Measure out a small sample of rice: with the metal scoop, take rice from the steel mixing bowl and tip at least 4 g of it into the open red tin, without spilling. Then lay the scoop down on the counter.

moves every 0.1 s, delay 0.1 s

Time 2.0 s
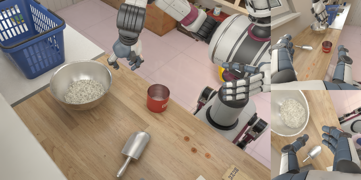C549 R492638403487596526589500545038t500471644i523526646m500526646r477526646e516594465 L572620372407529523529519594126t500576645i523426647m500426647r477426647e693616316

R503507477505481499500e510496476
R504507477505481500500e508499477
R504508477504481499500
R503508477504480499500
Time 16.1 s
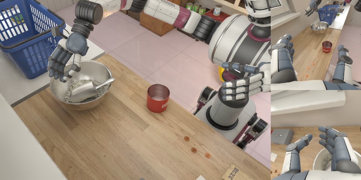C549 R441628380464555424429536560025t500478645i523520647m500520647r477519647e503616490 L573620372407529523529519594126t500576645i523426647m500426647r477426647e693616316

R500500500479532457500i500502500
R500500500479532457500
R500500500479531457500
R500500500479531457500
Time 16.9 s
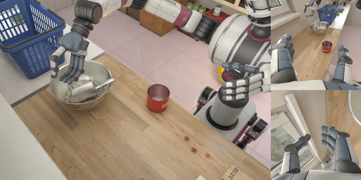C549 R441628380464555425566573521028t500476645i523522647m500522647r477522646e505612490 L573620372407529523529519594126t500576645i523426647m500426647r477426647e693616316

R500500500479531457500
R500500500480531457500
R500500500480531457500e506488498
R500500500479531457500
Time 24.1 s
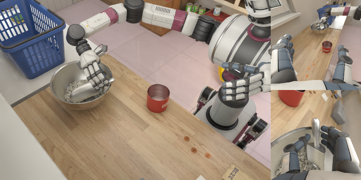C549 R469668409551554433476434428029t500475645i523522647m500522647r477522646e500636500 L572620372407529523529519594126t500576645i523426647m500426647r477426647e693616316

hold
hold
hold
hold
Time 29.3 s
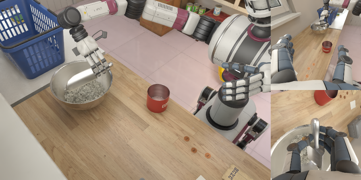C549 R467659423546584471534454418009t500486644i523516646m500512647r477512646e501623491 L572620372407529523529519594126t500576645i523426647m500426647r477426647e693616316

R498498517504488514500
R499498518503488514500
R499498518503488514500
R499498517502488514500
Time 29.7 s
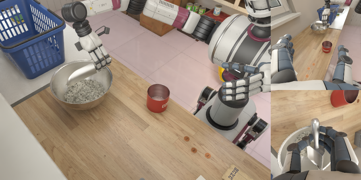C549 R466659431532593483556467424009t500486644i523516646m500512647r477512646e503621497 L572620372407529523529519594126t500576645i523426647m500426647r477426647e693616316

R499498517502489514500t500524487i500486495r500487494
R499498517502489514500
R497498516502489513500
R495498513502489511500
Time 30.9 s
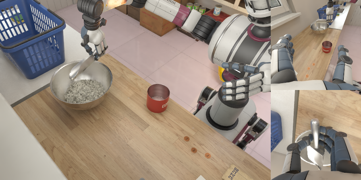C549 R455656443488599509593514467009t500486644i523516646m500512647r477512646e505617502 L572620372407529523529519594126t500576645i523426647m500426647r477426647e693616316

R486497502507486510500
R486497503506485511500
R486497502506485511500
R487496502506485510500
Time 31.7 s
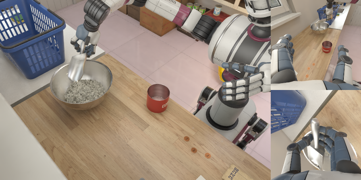C549 R443652444457589516590542512009t500486644i523515646m500512647r477512646e506617503 L573620372407529523529519594126t500576645i523426647m500426647r477426647e693616316

R488488495512487504500
R488487495512487504500
R488488496512487505500
R488488495512487506500
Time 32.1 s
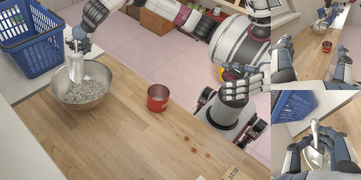C549 R437648443448582522583543536009t500486644i523515646m500512647r477512646e506613498 L572620372407529523529519594126t500576645i523426647m500426647r477426647e693616316

R488488495512487506500
R489488495512487506500
R489488496512487507500
R489488496511487508500
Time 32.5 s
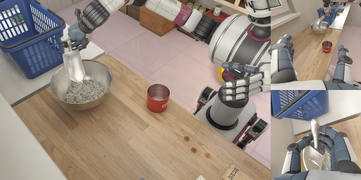C549 R432642441437573525570541559009t500486644i523515646m500512647r477512646e506611496 L572620372407529523529519594126t500576645i523426647m500426647r477426647e693616316

R488489496511487508500
R488489496510486508500
R488488496510486509500t500524489r500486494
R489488497509487509500
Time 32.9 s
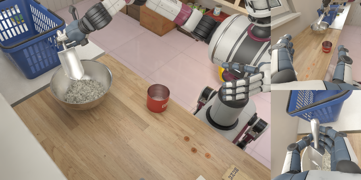C549 R427638439424561522552537577009t500486644i523516646m500512647r477512646e506611497 L572620372407529523529519594126t500576645i523426647m500426647r477426647e693616316

R489490497508488509500
R491492498507490507500
R493493498505492506500
R496495498503494504500
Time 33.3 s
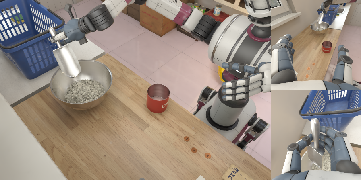C549 R422633438415550515535532588009t500486644i523515646m500512647r477512646e507612500 L572620372407529523529519594126t500576645i523426647m500426647r477426647e693616316

R497497499502496503500
hold
hold
hold
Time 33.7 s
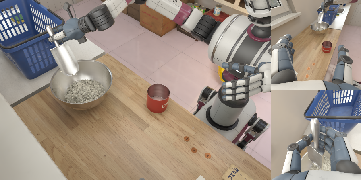C549 R421632437412546512529531590009t500486644i523515646m500512647r477512646e507612501 L572620372407529523529519594126t500576645i523426647m500426647r477426647e693616316

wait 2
R502509500501499500500
R504519499502498501500
R506531498503497503500
R508538497503496504500
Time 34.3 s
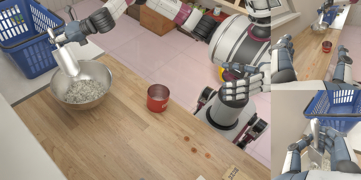C549 R422637437411545512527530592009t500486644i523515646m500512647r477512646e506615503 L572620372407529523529519594126t500576645i523426647m500426647r477426647e693616316

R509539497503497503500
R508534496502498502500
R506529495
R505525494500499499500
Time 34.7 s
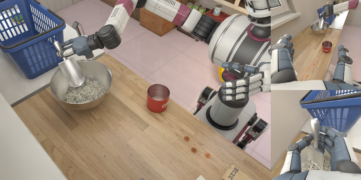C549 R425653435409541510522527594009t500486644i523515646m500512647r477512646e505619504 L572620372407529523529519594126t500576645i523426647m500426647r477426647e693616316

R505522494498500498500
R506520494496500496500
R506516494494500494500
R506514493493500493500
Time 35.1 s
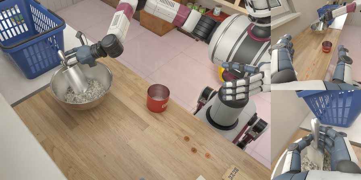C549 R427661433411544508523530592009t500486644i523516646m500512647r477511646e504621503 L573620372407529523529519594126t500576645i523426647m500426647r477426647e693616316

R506512493492500492500
R507510493492499492500
R506509493492499493500
R506509494492499494500
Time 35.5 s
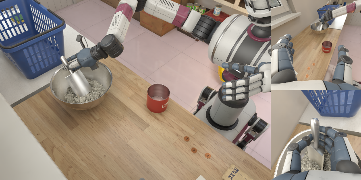C549 R430666430416554502526537589009t500486644i523515646m500512647r477512646e504622504 L572620372407529523529519594126t500576645i523426647m500426647r477426647e693616316

R506507494492499494500
R506504495493499495500
R505500496494498497500
R502496498495498498500
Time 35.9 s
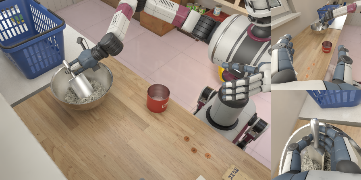C549 R432669428420559496528544585009t500486644i523515646m500512647r477512646e504624506 L572620372407529523529519594126t500576645i523426647m500426647r477426647e693616316

R499493503494498498500
R496491505493499497500r500484493
R496489506491499495500
R497488504489499493500
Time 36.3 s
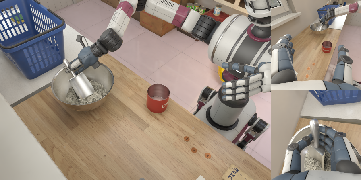C549 R431666429422561489528551582009t500486644i523514646m500512647r477513646e506625511 L572620372407529523529519594126t500576645i523426647m500426647r477426647e693616316

R498489504487499491500
R498490503486499490500
R498492503486500489500
R498492503486500489500
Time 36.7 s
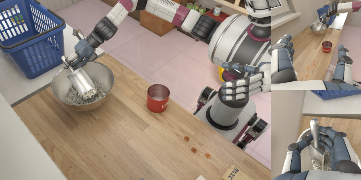C549 R431662430430568476534561572009t500486644i523514646m500512647r477513646e507627516 L572620372407529523529519594126t500576645i523426647m500426647r477426647e693616316

R497493503486500489500
R497494504487500488500
R497494504487500488500
R497495504487500489500
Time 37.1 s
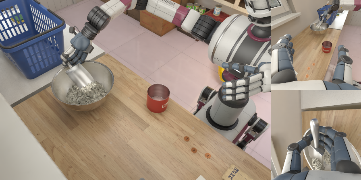C549 R430659431442572462545567559009t500486644i523514646m500512647r477513646e508629518 L572620372407529523529519594126t500576645i523426647m500426647r477426647e693616316

R497496503490500491500
R498497502493500494500
hold
R500500500499500499500
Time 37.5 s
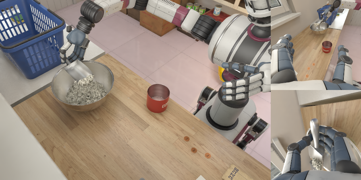C549 R429658432450573453552569550009t500486644i523514646m500512647r477513646e509630519 L572620372407529523529519594126t500576645i523426647m500426647r477426647e693616316

R500500500
hold
hold
hold
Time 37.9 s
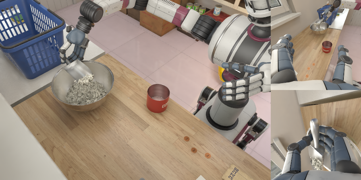C549 R429658432450573453553568551009t500486644i523514646m500512647r477513646e509630519 L572620372407529523529519594126t500576645i523426647m500426647r477426647e693616316

Rt500523488r500483492
hold
hold
R502499499500499500500 L500500499
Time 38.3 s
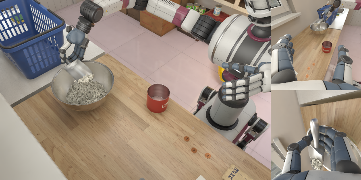C549 R429658432450573453552568551009t500486644i523514646m500512647r477512646e509630519 L572620372407529523529519594126t500576645i523426647m500426647r477426647e693616316

R504499498500498500500 L501500498
R508499495500495500500 L502500496500499500500
R511498492500493499500 L503500494500498500500
R516498489500491499500 L504499492500497500500
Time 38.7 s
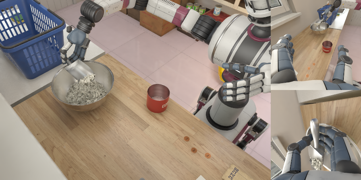C549 R431658431453573451550568553009t500486644i523514646m500512647r477512646e509630519 L573620370407529522528519594126t500576645i523426647m500426647r477426647e694617316

R520498487500489500500 L505499490500497500500
R524498484500486500500 L506499488500497500500
R526498482501484500500 L506499486500496500500
R528499480501483500500 L507499485500496500500
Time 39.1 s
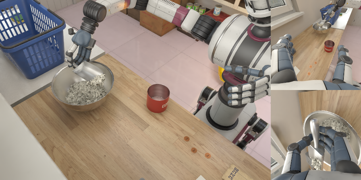C549 R440657425462573444540568562009t500486644i523514646m500512647r477512646e509630520 L575620366406529518524519595126t500576645i523426647m500426647r477426647e698619317

R529499479500482501500 L508499483500496500500
R529499479500482501500 L508499482500495500500
R529500480501482500500 L508499481500494500500
R529500480501482500500 L509499481500494500500
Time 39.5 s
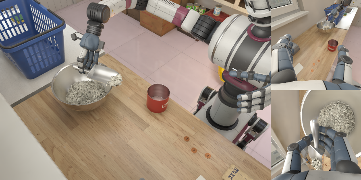C549 R452657416476574437522568570009t500486644i523514646m500512647r477512646e508629518 L578619359405529512517518597126t500576645i523426647m500426647r477426647e703623318

R529499480500482500500 L509498480500495500500
R529499480500482500500 L509498480500494500500
R528500479500482500500 L509499480500494500500
R528500479500482500500 L509499480500494500500
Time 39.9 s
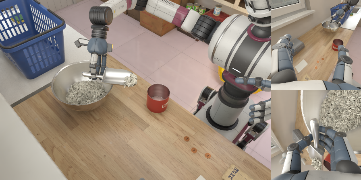C549 R465657407492574433502567574009t500486644i523514646m500512647r477512646e506628514 L582619350404529504509518598126t500576645i523426647m500426647r477426647e708627320

R529500479500483501500 L509499480500495500500
R529500479500483501500 L508498482500495500500
R528502480501482500500 L508498483500495500500
R527504480501482500500 L507499484499495499500
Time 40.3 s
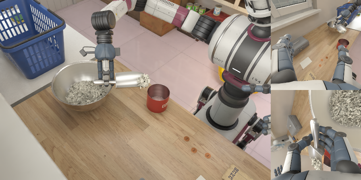C549 R477657398508574434483566573009t500486644i523514646m500512647r477512646e504626508 L585618342404529497502518598126t500576645i523426647m500426647r477426647e712630321

R527506480500483501500 L507499485500496500500
R525507482500485501500 L506499487500496500500
R521507485500487500500 L505500488500497500500
R516507487500489500500 L504500490500497500500
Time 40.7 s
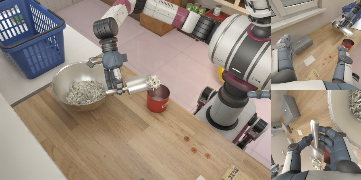C549 R488660390522575438465565567009t500486644i523514646m500512647r477512646e502625500 L588618336405529491496519598126t500576645i523426647m500426647r477426647e715632322

R513507490500492500500 L503500492
R510505493500494500500 L502499495500498500500
R506504496500496499500 L502499497
R502502498
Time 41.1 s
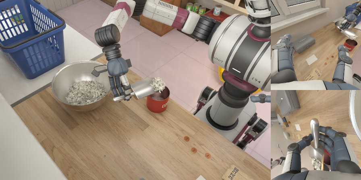C549 R493662387529575441457565563009t500486644i523514646m500512647r477512646e501625496 L589618333405529488493518598126t500576645i523426647m500426647r477426647e716633323

hold
hold
hold
hold
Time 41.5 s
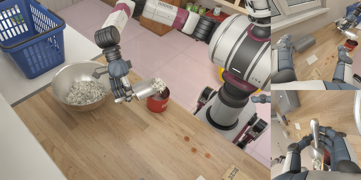C549 R494663386529575441457566562009t500486644i523514646m500512647r477512646e501625496 L590618333405529488493518598126t500576645i523426647m500426647r477426647e716633323

R502498500500499503500
R504496500499498506500
R506494500498497511500
R508492500498497515500e503496508
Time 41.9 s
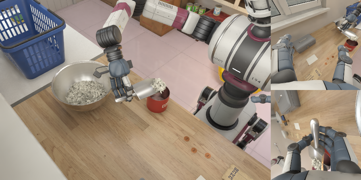C549 R495662386526576441452564561009t500486644i523514646m500512647r477512646e502624497 L590618333405529488493518598126t500576645i523426647m500426647r477426647e716633323

R510491500498496517500
R510490500497496518500i500488495r500483491
R510491500497497518500
R510491499497497518500
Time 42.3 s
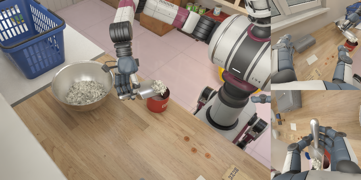C549 R498658386509578438434551555009t500486644i523514646m500512647r477512646e503621501 L590618333405529488493518598126t500576645i523426647m500426647r477426647e716633323

R510492498499497517500
R510494497502498516500
R510496496507498515500
R510498495511499514500
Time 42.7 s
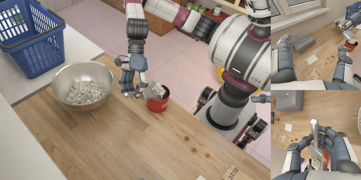C549 R502656385492579439422533553008t500486644i523514646m500512647r477512646e505616499 L590618333405529488493518598126t500576645i523426647m500426647r477426647e716633323

R510498493512500514500
R510499493512500515500
R510500494512500515500
R511500494512500515500
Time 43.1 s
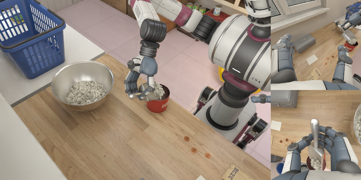C549 R505655383475584452417506556008t500486644i523515646m500512647r477512646e507605487 L590618333405529488493518598126t500576645i523426647m500426647r477426647e716633323

R511500494512500515500
R512499494511500516500
R512499494511500516500
R512500494511500516500
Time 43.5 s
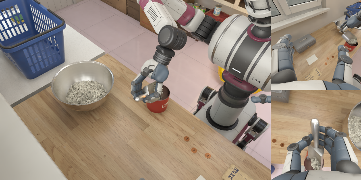C549 R510655381455583466419479554008t500486644i523515646m500512647r477511645e513595474 L590618333405529488493518598126t500576645i523426647m500426647r477426647e716633323

R512500494510500516500
R513501495509500517500
R514501496509500517500
R515501496509499517500
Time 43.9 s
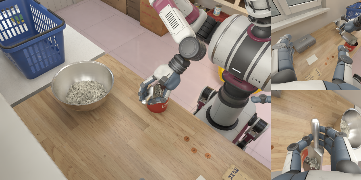C549 R514656379436574477427452550008t500486644i523515646m500512647r477511645e523588459 L590618333405529488493518598126t500576645i523426647m500426647r477426647e716633323

R515501495508499518500e524491465
R516502495507499518500
R515502496506499517500
R514501497505499516500
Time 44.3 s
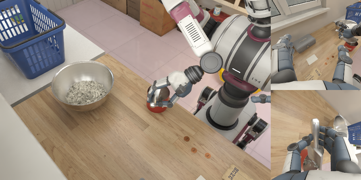C549 R520656377420557483442430542008t500486644i523515646m500512647r477511645e533584445 L589618332405529488493518598126t500576645i523426647m500426647r477426647e715633323

R510501498504499512500i500487495r500485493
R506501498502499508500
R502501499
R501500500
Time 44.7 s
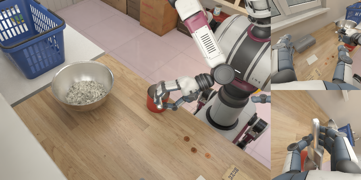C549 R524656376412544484453420539008t500486644i523515646m500512647r477511645e539584438 L590618333405529488493518598126t500576645i523426647m500426647r477426647e716633323

hold
hold
hold
R498498500500500498500
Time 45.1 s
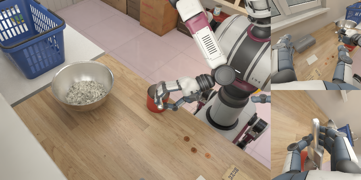C549 R524656376412544484453420539008t500486644i523515646m500512647r477511645e539584438 L590618333405529488493518598126t500576645i523426647m500426647r477426647e716633323

R496496501499501495500
R492493503498501491500
R489490503496501487500
R486487504495501483500
